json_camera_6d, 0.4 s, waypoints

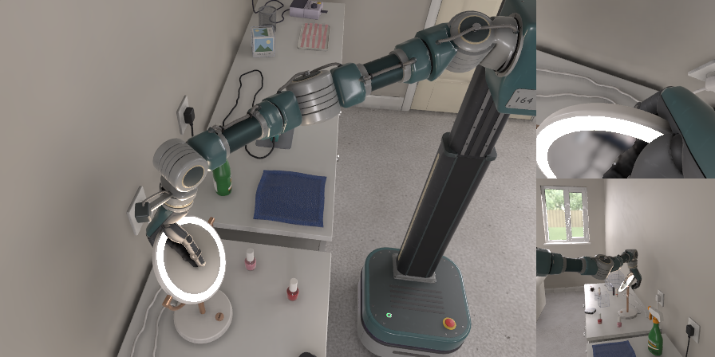R -170 162 839, 37 85 38, -83 12 54, 45, tips 15 2 125, 21 62 124, 4 63 123, -12 63 121, -28 64 110. Camera 932, 0 -70 -71
{"arm": {"position": [-0.170, 0.162, 0.839], "rotation": [-0.413, 0.516, -0.751, -0.833, 0.119, 0.540], "gripper": 0.045, "thumb": [0.015, 0.002, 0.125], "index": [0.021, 0.062, 0.124], "middle": [0.004, 0.063, 0.123], "ring": [-0.012, 0.063, 0.121], "little": [-0.028, 0.064, 0.110]}}

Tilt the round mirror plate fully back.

{"arm": {"position": [-0.168, 0.116, 0.788], "rotation": [-0.384, 0.554, -0.739, -0.891, -0.013, 0.454], "gripper": 0.096, "thumb": [0.015, -0.010, 0.124], "index": [0.021, 0.103, 0.125], "middle": [0.004, 0.106, 0.125], "ring": [-0.012, 0.107, 0.122], "little": [-0.027, 0.101, 0.104]}}
